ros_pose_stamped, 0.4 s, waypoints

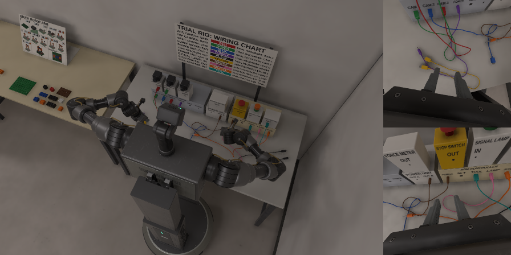R 519 -182 184, 64 10 -76, 16 -99 0, 33. L 392 342 208, 34 -16 -93, -42 -91 0, 36. Base. Camera -403 -300 1874, 44 18 -88, 36 -93 -1
right_pose: {position: {x: 0.5191, y: -0.1817, z: 0.1844}, orientation: {x: -0.935, y: -0.076, z: -0.345, w: 0.028}}
right_gripper: {position: 0.0329}
left_pose: {position: {x: 0.3919, y: 0.3418, z: 0.2082}, orientation: {x: 0.958, y: -0.213, z: 0.186, w: 0.042}}
left_gripper: {position: 0.0358}
base: {forward: 0.0000, left: 0.0000, turn_left: 0.000}

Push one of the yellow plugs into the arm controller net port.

right_pose: {position: {x: 0.5191, y: -0.1552, z: 0.1857}, orientation: {x: -0.930, y: -0.084, z: -0.356, w: 0.032}}
left_pose: {position: {x: 0.3918, y: 0.3415, z: 0.2086}, orientation: {x: 0.958, y: -0.213, z: 0.186, w: 0.042}}
base: {forward: -0.0001, left: 0.0000, turn_left: 0.000}
